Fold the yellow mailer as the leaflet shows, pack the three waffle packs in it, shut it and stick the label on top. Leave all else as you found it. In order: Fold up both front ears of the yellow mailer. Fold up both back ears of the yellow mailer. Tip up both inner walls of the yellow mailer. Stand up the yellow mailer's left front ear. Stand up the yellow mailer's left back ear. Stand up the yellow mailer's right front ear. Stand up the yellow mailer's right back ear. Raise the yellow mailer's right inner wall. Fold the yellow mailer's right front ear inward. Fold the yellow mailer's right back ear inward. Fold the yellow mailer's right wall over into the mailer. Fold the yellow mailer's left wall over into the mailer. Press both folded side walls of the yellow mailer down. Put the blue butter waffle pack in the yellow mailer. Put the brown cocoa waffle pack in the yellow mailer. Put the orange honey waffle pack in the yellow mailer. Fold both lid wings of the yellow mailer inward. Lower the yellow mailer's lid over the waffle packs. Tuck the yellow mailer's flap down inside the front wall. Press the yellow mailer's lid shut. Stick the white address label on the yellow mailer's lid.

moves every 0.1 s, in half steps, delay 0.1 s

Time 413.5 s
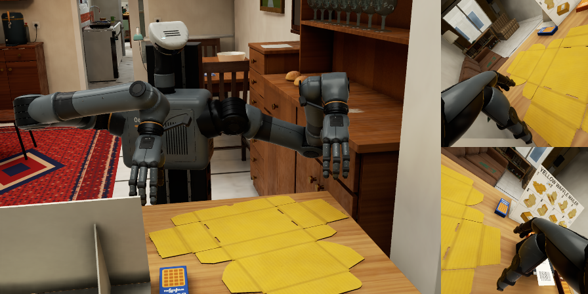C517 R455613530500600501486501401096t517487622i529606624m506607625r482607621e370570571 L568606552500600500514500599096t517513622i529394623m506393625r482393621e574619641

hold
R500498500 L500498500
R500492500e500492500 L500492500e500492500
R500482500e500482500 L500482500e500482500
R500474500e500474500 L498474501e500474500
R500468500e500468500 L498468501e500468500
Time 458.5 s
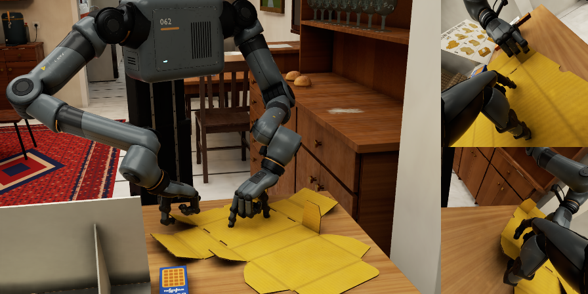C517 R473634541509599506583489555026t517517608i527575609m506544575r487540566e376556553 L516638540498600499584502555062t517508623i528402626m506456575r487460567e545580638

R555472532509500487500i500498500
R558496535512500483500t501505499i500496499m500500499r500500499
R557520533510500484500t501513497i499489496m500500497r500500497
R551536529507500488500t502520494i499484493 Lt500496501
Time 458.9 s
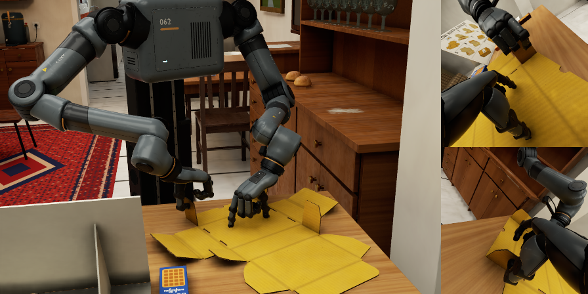C517 R484632547519597512581478554023t517518608i526571608m506544575r487540566e380561554 L516638540498600499584502555063t517508622i528402626m506456575r487460567e545580638

R542546524t501515496i499488495m500500497r500500497
R527538516t501510498i500493499m500500497r500500497
R512518507502500499500t499488503i501512506m500500503r500500503 L507520506
R496492495t498480505i501517506
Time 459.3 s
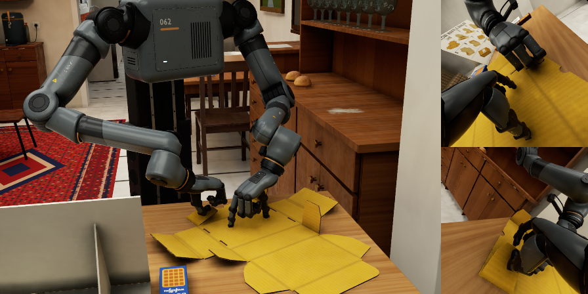C517 R491639552523596515580473553001t519534604i525559605m506544571r487540563e386567556 L516638540498600499584502555063t517508622i528402626m506456575r487460567e545580639

R480462485t499475504i502519504r500500504
R466442474499500503500t499479502
R453434465496500506500t500487500
R458442447495500509500t500501499
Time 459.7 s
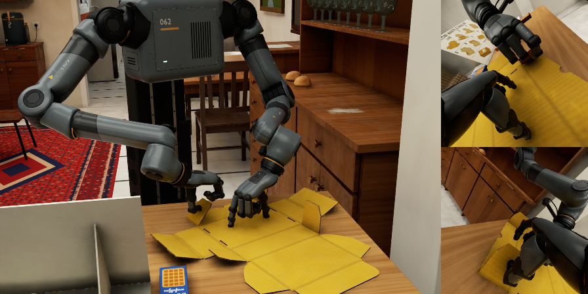C517 R484628548521597514581475553037t517507610i527578609m506544575r487540566e378559554 L516638540498600499584502555063t517508622i528402626m506456575r487460567e545580639

R478464424495500509500t500507498
R503486406495500509500
R522506399t500503499
R532514399498500505500t500501500
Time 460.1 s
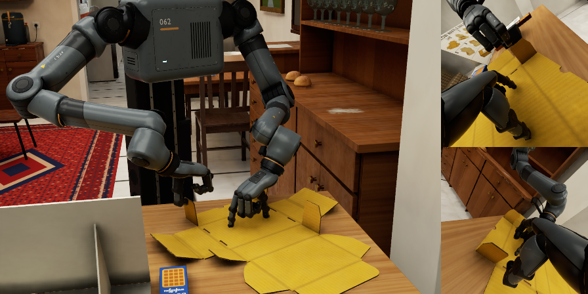C517 R483624529516598510582481554030t517514608i527578609m506544575r487540566e383557547 L516638540498600499583502555063t517508622i528402626m506456575r487460567e545580639

R533516401498500505500
R534516402497500504500
R534518402497500504500
R531526406495500504500
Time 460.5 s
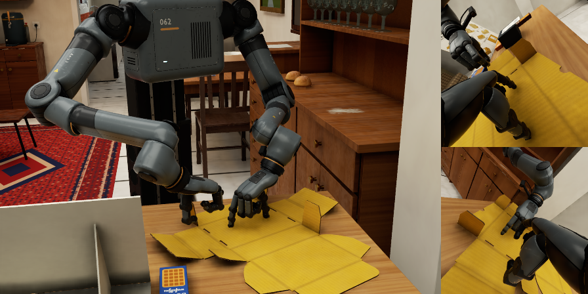C517 R490627508513599510582484554030t517514608i527578609m506544575r487540566e400559540 L516638540498600499583502555063t517508622i528402626m506456575r487460567e545580639

R525542417496500506500
R518542443496500506500
R508524474
R500508491
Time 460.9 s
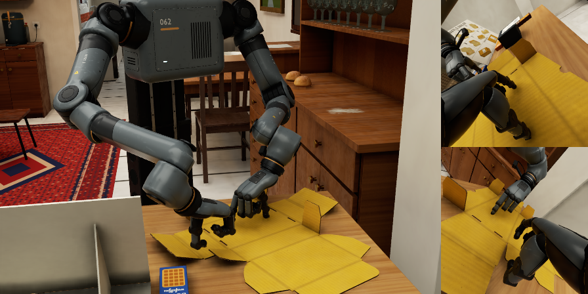C517 R494634496510599508582487555030t517514608i527578609m506544575r487540566e414560536 L516638540498600499584502555063t517508622i528402626m506456575r487460567e545580639

hold
hold
hold
R501532497498500501500
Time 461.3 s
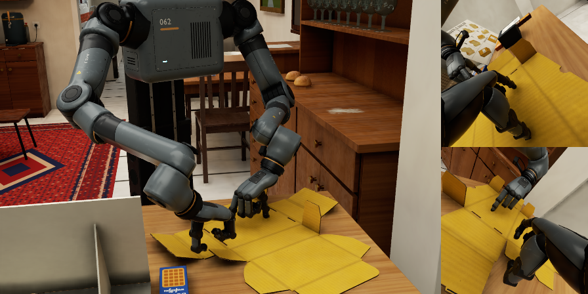C517 R493634496510599507583488555030t517514608i527578609m506544575r487540566e414560536 L516638540498600499583502555063t517508623i528402626m506456575r487460567e545580639

R501558497497500504500
R511544506
R526512512 Lt501496501
R524486513e494494496
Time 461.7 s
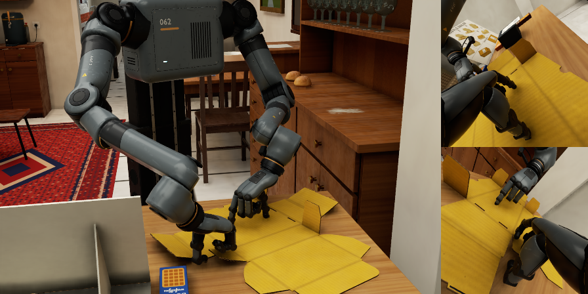C517 R495642497509599506583489555030t517514608i527578609m506544575r487540566e419562537 L516638540498600499584502555063t517508623i528402626m506456575r487460567e545580639

R520468510t500503499i500497500
R526454514502500499500t500505499i500495500
R537452522505500496500
R549464530508500489500t500499500i500495500
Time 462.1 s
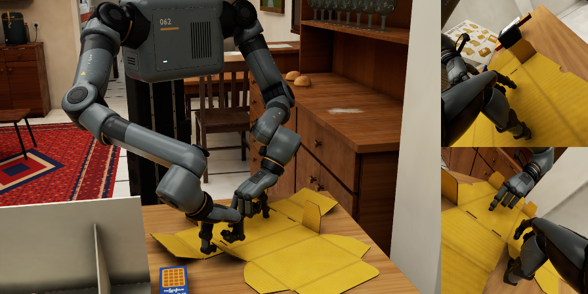C517 R501633501510599507583488555025t517518608i526574609m506544575r487540567e416560536 L516638540498600499584502555063t517508623i528402626m506456575r487460567e545580639

R555484534510500484500t500501500i500498500
R558510535510500484500t501508499i500493498m500500498r500500498
R555530534509500487500t501517496i499488494m500500497r500500497
R546542527507500490500t502518495i499486493m500500497r500500497
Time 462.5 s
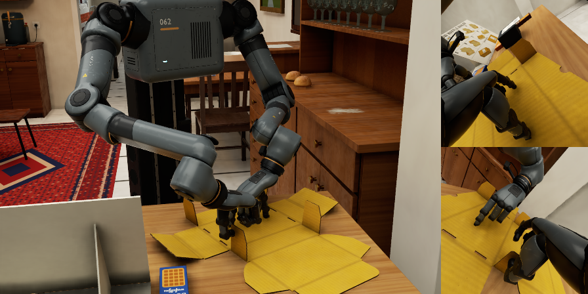C517 R513633509521597514581475554015t518524607i526566606m506544573r487540565e422564539 L516638540498600498584502555063t517508623i528402626m506456575r487460567e545580639

R536544521t501509498i500494498m500500497r500500497
R520530510t499491503i501509505m500500503r500500503
R505508502t498484504i501513506
R489478490t498478503i501516504m500500503
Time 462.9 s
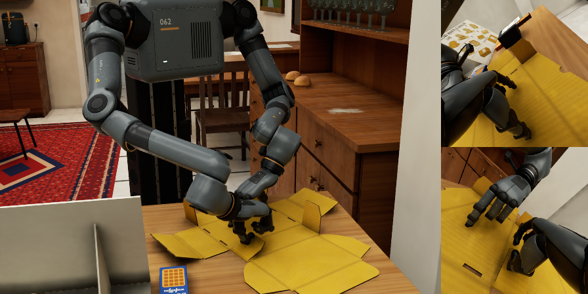C517 R518639512522596515580473553010t518528606i526565607m506544573r487540565e428566541 L516638540498600499584502555063t517508623i528402626m506456575r487460567e545580639

R474454481t499481501
R457438469497500504500t500486500e443476478
R446436464496500506500t500497500e438470476
R431448470497500508500t501505499i500501500e431474486
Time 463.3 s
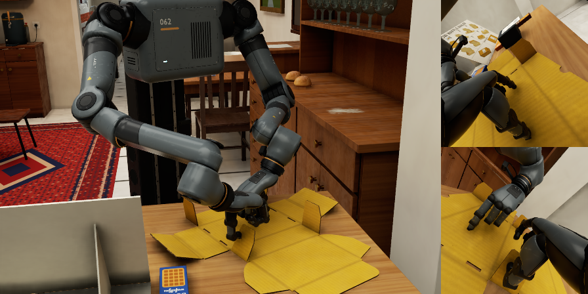C517 R511628508521597513581475554036t517508609i527577609m506544575r487540567e416561537 L516638540498600499584502555063t517508623i528402626m506456575r487460567e545580639

R416468482e427480499
R406488493t500505499
R403502501
R401510506502500499500
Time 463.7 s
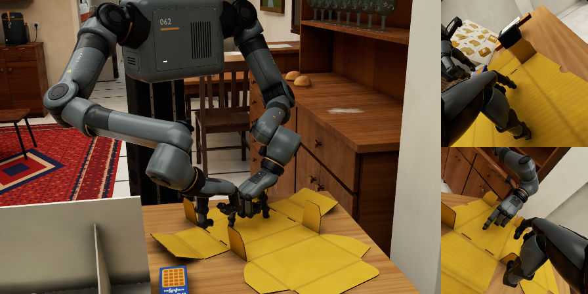C517 R489622505518598512581478554030t517514608i527578609m506544575r487540567e399558539 L516638540498600499584502555063t517508623i528402626m506456575r487460567e545580639

R401514506504500498500
R406524502504500498500
R415536498
R440550490
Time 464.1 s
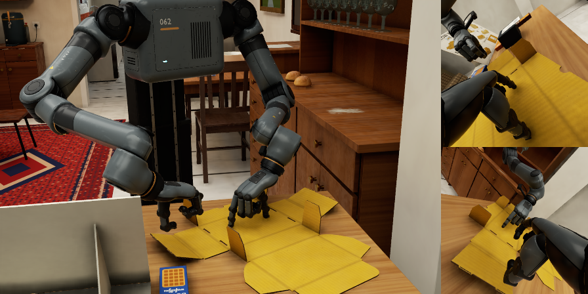C517 R469627506520597513581476553030t517515608i527578609m506544575r487540567e387557545 L516638540498600498584502555063t517508623i528402626m506456575r487460567e545580639

R465556486
R486538489
hold
hold
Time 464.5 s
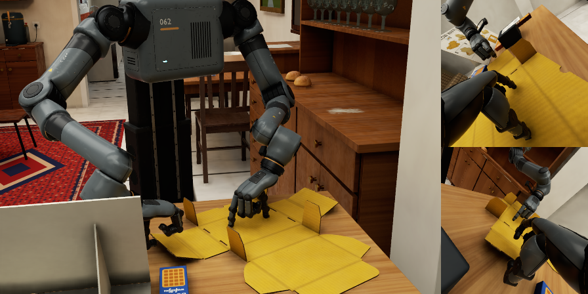C517 R464634504520597513581476553030t517515608i527578609m506544575r487540567e388559545 L516638540498600499584502555063t517508623i528402626m506456575r487460567e545580639

R502500499500500500500
hold
hold
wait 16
R504526500
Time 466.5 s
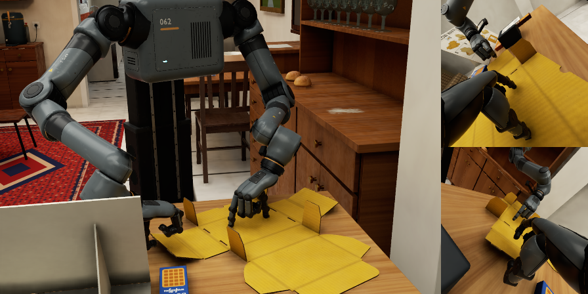C517 R464635504520597513581476553030t517515608i527578609m506544575r487540567e388559545 L516638540498600499584502555063t517508623i528402626m506456575r487460567e545580639

R508548503
R520538510502500499500e519514498
R533514518
R538496520503500496500
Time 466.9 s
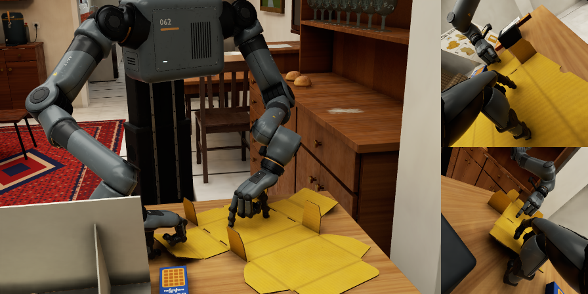C517 R469641507521597514581475553030t517515608i527578609m506544575r487540567e392562545 L516638540498600499584502555063t517508623i528402626m506456575r487460567e545580639

R534486522506500493500
R526466514509500487500
R523448511513500481500
R526436514516500477500
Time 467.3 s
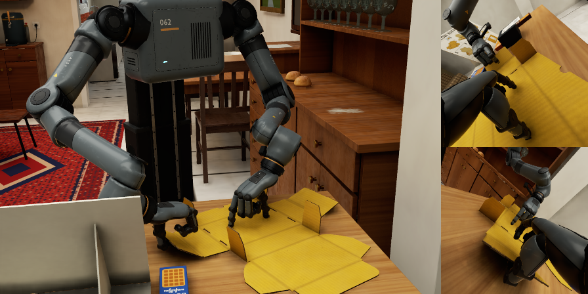C517 R475632511532593521577462551030t517515608i527578609m506544575r487540567e391563546 L516638540498600499584502555063t517508623i528403626m506456575r487460567e545580639

R533432518515500475500
R540436523514500478500
R548442528514500482500e497500504
R549454530509500487500t501500499
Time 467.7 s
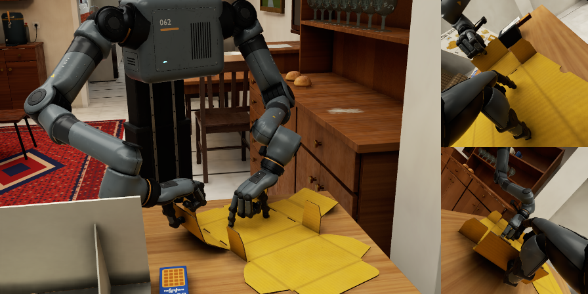C517 R482619516544585529571448547030t517514608i527578609m506544575r487541567e390563548 L516638540498600499584502555063t517508623i528402626m506456575r487460567e545580639

R548462528507500490500
R545458525499500503500
R542446518492500515500t501501499r500499499
R529426511486500522500 Li499511502
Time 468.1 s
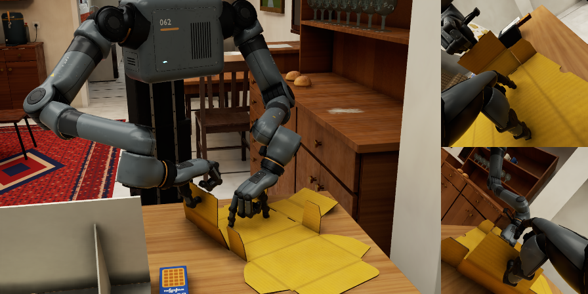C517 R491609522542586528572450548030t518515608i527578609m506544575r487540567e389561546 L516638540498600499584502555063t517508623i528403626m506456575r487460567e545580639

R516422510482502524500i500497500
R489466525475504516500t499500500i499492500e455450494
R465518543468504508500t499502500i500498500e436462523
R453550555466504503500t500510498i500493497m500500498r500500498e427472543
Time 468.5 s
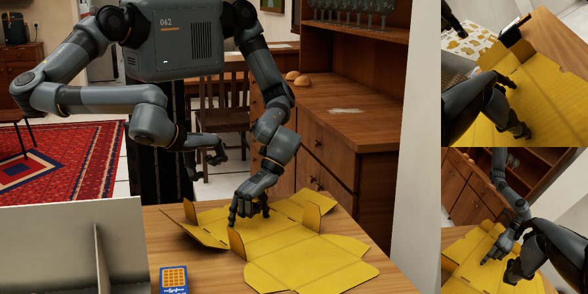C517 R488603528531595507579471554026t517516608i526573609m506544575r487540566e380551545 L516638540498600499584502555062t517508623i528402626m506456575r487460567e545580639

R453560560464504499500t500505500i500496500m500501500r500500501
R454564561464504499500t500504500m500500501r500500501
R456564562465504501500t500501501i500497502m500500501
R462556555469504499500t500502500i500498500
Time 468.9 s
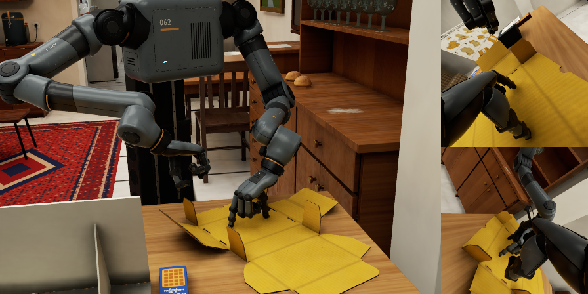C517 R479615540530594484580484557018t518522608i526568609m506544575r487540567e366546556 L516638540498600499584502555062t517508623i528403626m506456575r487460567e545580639

R468546546473502499500t500503500
R481528525i500497499
R496510506496500500500t500508497i499491496m500500497r500500498 Lt500496501
Rt499500500i500499500m500499500r500500499
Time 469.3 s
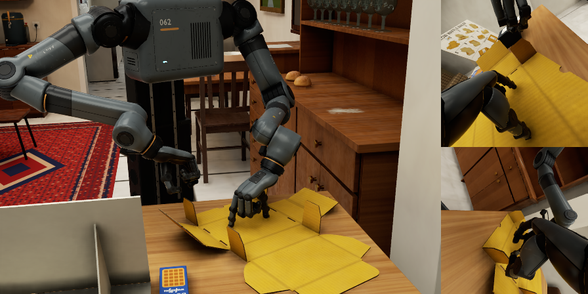C517 R474621546531591473581490558011t518526607i526564608m506544574r487540567e362547563 L516638540498600498584502555062t517508623i528403626m506456575r487460567e545580639

Rt500500501i500503501m500500501r500500501
Rr500500501
hold
R501500497
hold
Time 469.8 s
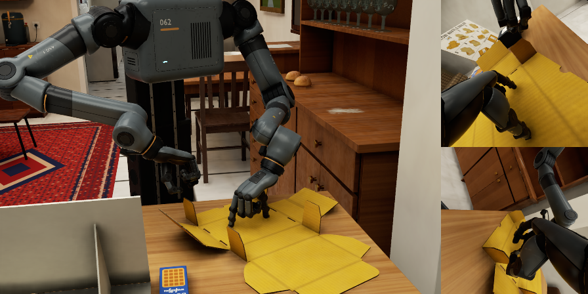C517 R474621546531591472581490558012t517526608i526566609m506544575r487540567e362547564 L516638540498600499583502555062t517508623i528403626m506456575r487460567e545580639

hold
R501502497
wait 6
R502522499
R504542498
R504550498
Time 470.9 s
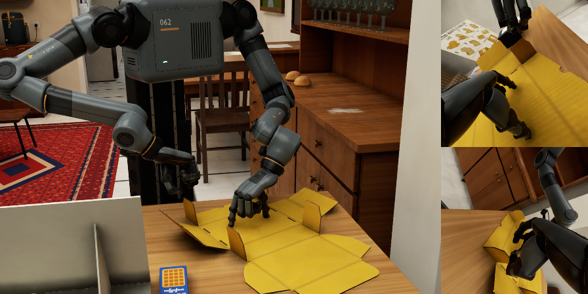C517 R474625546531591472581490558012t517526608i526566609m506544575r487540567e363549564 L516638540498600499583502555062t517508623i528403626m506456575r487460567e545580639

R503546496
R501528497
hold
hold
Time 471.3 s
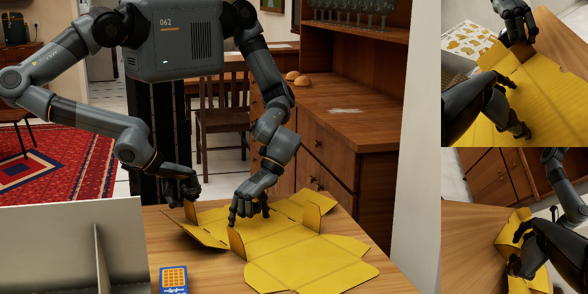C517 R474631546531591472581490558012t517526608i526566609m506544575r487540567e364552564 L516638540498600499583502555062t517508623i528403626m506456575r487460567e545580639

Rt500503499i500498500
Rt500505499i500496500
Rt500505500i500495501
Ri500495500
Ri500495500
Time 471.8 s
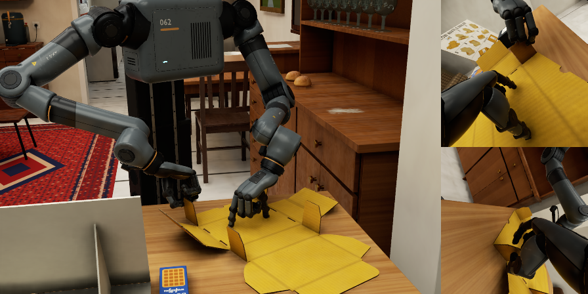C517 R474631546531591472581490558005t518531608i525562609m506544575r487540567e364552564 L516638540498600499583502555062t517508623i528403626m506456575r487460567e545580639

Ri500495500
Rt500501500i500495500 Lt501496501
Rt500503500i500495500
Rt500504500i500495500
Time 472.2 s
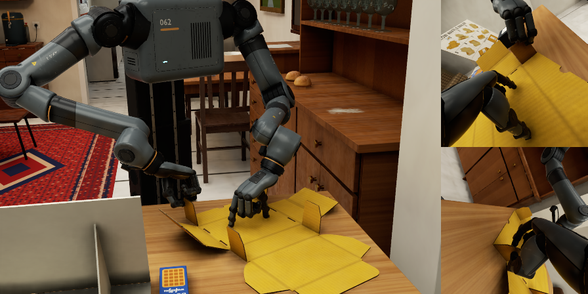C517 R474631546531591472581490558001t518533608i525555609m506544575r487540567e364552564 L516638540498600499583502555062t517508623i528403626m506456575r487460567e545580639

Rt500504500i500495500
Rt500504500
Rt500501499i500499499
Rt501504497i500496497m500500498r500500498
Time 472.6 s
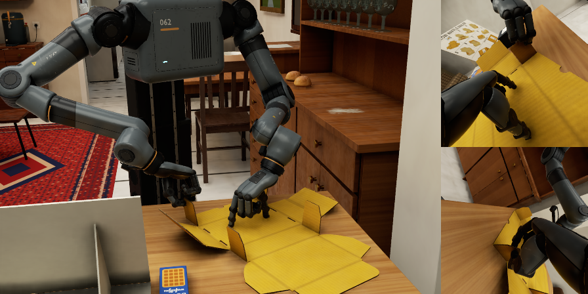C517 R474631546531591472581490558000t518535608i524552610m506544575r487540567e364552564 L516638540498600499584502555062t517508623i528403626m506456575r487460567e545580639

Rt501506496i500493495m500500497r500500497
R505500496501500502500t501507496r500500497
R517490483511500508500t500508496i499492495m500500497r500500497
R529480469523500516500m500500497r500500497
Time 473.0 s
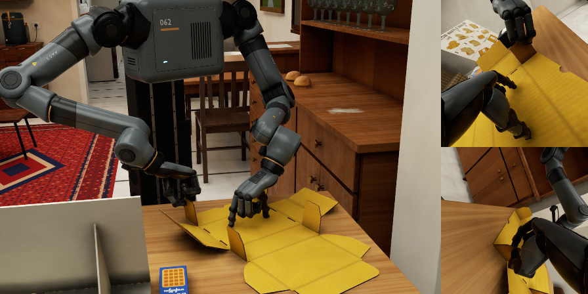C517 R475630545529593475581490558000t518536607i524552609m506544572r487540563e366552562 L516638540498600498583502555062t517508623i528403626m506456575r487460567e545580639

R537480456529500520500m500500497r500500497
R537486447532500521500t501507497m500500497r500500497
R537494443532500521500 Lt501497500
R535504442532498521500m500500497r500501497
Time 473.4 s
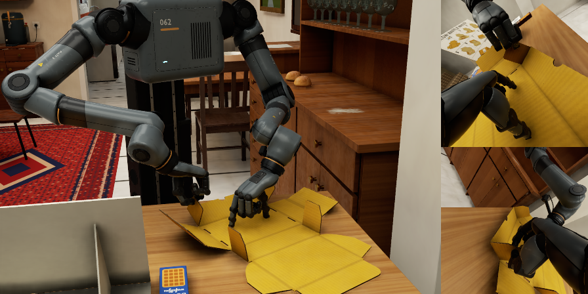C517 R483628535513599500583490555000t519536607i524552608m506544568r487540559e378555550 L516638540499600498583502555062t517508622i528403626m506456575r487460567e545580639

R534516445532498521500
R534524449530498521500m500500497
R529534453529500520500i499493497m500500497r500501499
R523536460525500517500t499506497i499495497m500500498 Lt500497501
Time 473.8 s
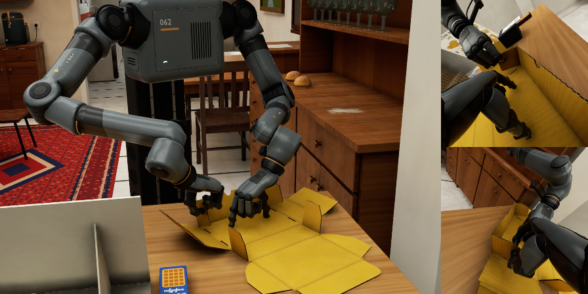C517 R488632528500598519584490553000t519536608i524552608m506544565r487541557e396560541 L516638540499600498583502555062t517508622i528403626m506456575r487460567e545580639

R513526476516500510500t500502499i500498499m500500501
Rt500499500i500501500m500500502r500499501
Rt500498500
R501502497t500498500i500502500
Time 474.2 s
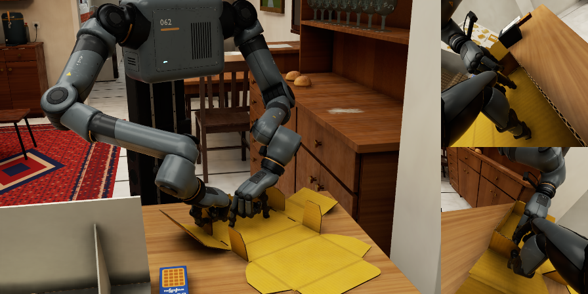C517 R489634525496596526585490552000t519534608i524553608m506544566r487541558e402561540 L516638540498600498583502555062t517508623i528403626m506456575r487460567e545580639

Rt500497500i500503500
Rt500495500i501508500m500500503r500500502
Rt499493500i501511501m500500506r500499505
Rt499496500m500500506r500499506
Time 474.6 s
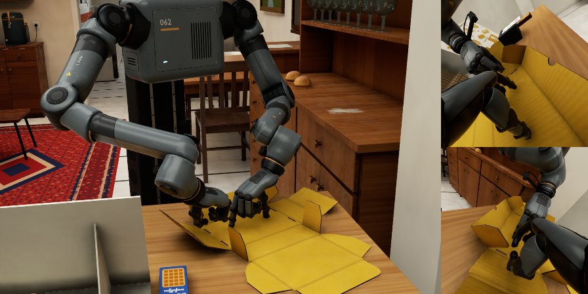C517 R489635525496596526585490552008t518528608i525562609m506544570r487540561e403561540 L516638540498600498583502555062t517508623i528403626m506456575r487460567e545580639

Rt499498500m500500505r500500506
R502496499m500500503
R500470500m500500502
R501442497t499498500i500502500r500500501
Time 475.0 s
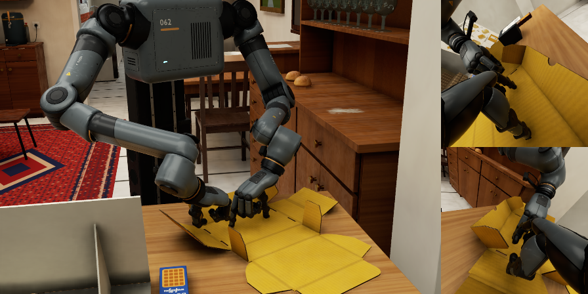C517 R489632525496596526585490552010t518528608i526565609m506544574r487540566e401560539 L516638540498600498583502555062t517508623i528403626m506456575r487460567e545580639

R508426485498498501500t500498500m500500501
R520428467497498499500
R536458439496500497500
R548496418496500495500
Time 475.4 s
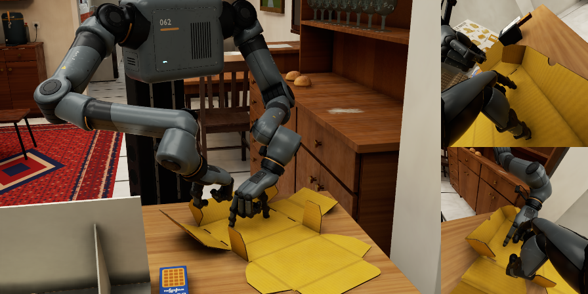C517 R493618518497597524584490553013t518526608i526567609m506544575r487540566e403556535 L516638540498600498583502555062t517508623i528403626m506456575r487460567e545580639

R555512410494500496500 Lt500496500
R555514410492500497500
R549512420491500495500
R538512434494500496500 Lt499496501
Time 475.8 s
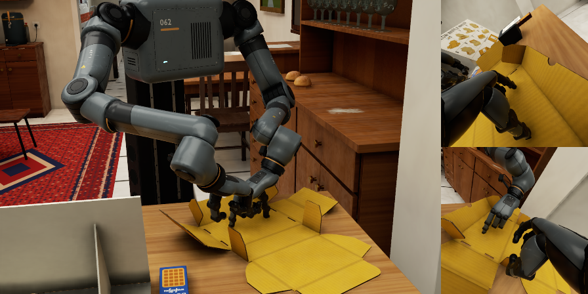C517 R505621498500598519584489554013t518526608i526567609m506544575r487540566e424554531 L516638540499600499583502555062t517508622i528402626m506456575r487460567e545580639

R523508460495500498500 Lt499497501
hold
Lt499496501
hold
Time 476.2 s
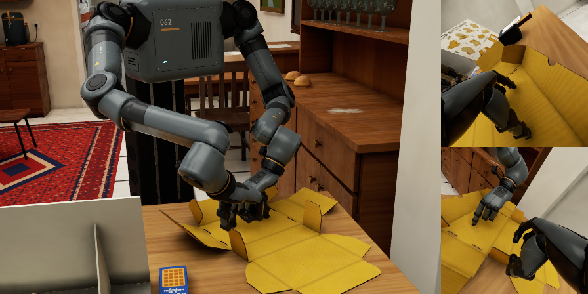C517 R507621495501598517584490554013t518526608i526567609m506544575r487540566e430553531 L516638540498600498583502555062t517508623i528403626m506456575r487460567e545580639

hold
hold
R501504497
hold
hold
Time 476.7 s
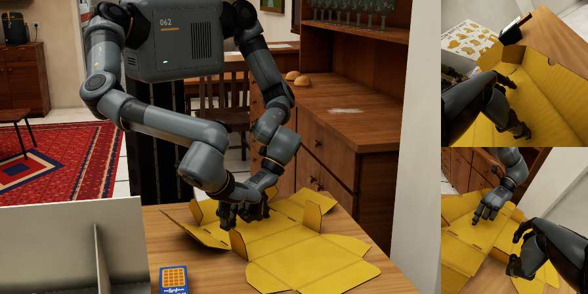C517 R507622495501599517584490554013t518526608i526567609m506544575r487540566e430553531 L516638540498600498583502556062t517508623i528403626m506456575r487460567e545580639

hold
R502502499
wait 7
R504522498
R505542497
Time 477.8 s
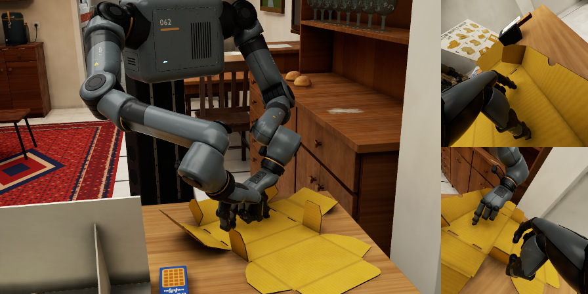C517 R507623495501599517584490554013t518526608i526567609m506544575r487540566e431553531 L516638540498600498583502556062t517508623i528403626m506456575r487460567e545580639

R507552497
R507546497
R504530498
hold
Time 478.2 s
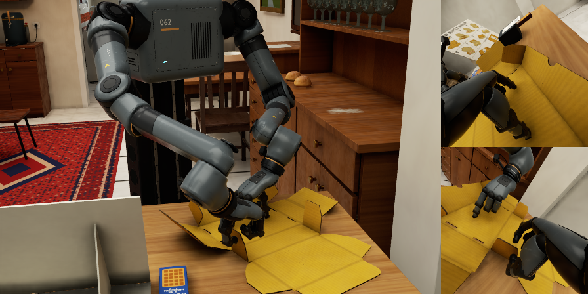C517 R508632495501598517584490554013t518526608i526567609m506544575r487540566e439554533 L516638540498600499583502556062t517508623i528403626m506456575r487460567e545580639

hold
Rt500503500i500497500
Rt500505500i500495500
Ri500495500 Lt500496500
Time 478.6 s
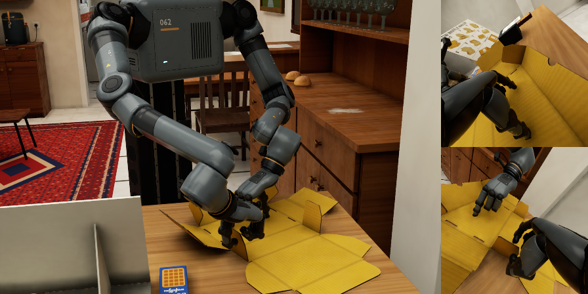C517 R508632495501599517584490554009t518528608i526564609m506544575r487540566e439554533 L516638540498600498583502556062t517508623i528403626m506456575r487460567e545580639

Ri500494500
Ri500494500
Rt500501500i500494500 Lt500497501
Rt500502500i500494499
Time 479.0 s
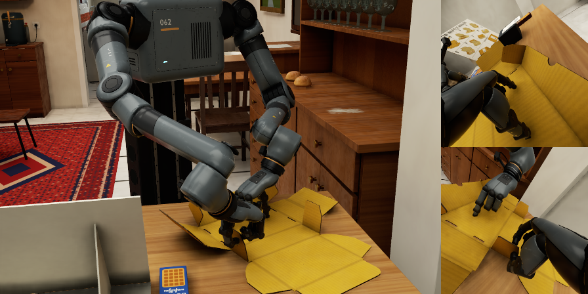C517 R508632495501599517584490554003t518531608i525557609m506544575r487540566e439554533 L516638540499600499583502555062t517508622i528403626m506456575r487460567e545580639

Rt500503500i500494499
Rt500504500i500495500 Lt500496501
Rt500505500 Lt500497500
Rt500501500i500499500
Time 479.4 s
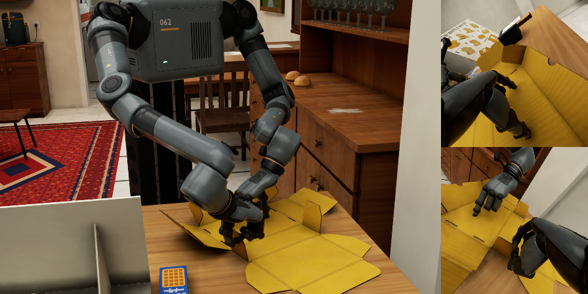C517 R508632495501599517584490554000t518534608i524551609m506544575r487540566e439554533 L516638540498600499583502555062t517508622i528403626m506456575r487460567e545580639

Rt500502498i500498498
Rt501504497i500495496m500500497r500500497 Lt500496501
Rt501507496i500493495
R502500499m500500497r500500497
R498492510493500494500t501507497i500493496m500500497r500500497
R490484522487498491500m500500497r500500497e404520498 Lt500497501
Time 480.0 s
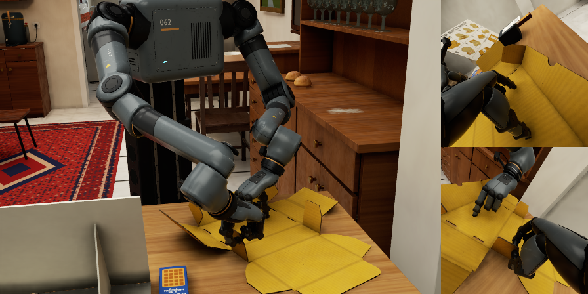C517 R508632495501599517584490554000t518535607i524551608m506544572r487540563e435556533 L516638540498600499583502555061t517508623i528403626m506456575r487460567e545580639

R483480534483498488500m500500497r500500497e389516503
R476482544480500485500t501507497i500492495m500500497r500500497
R470488549477500484500
R467498553477498484500m500500497r500501498
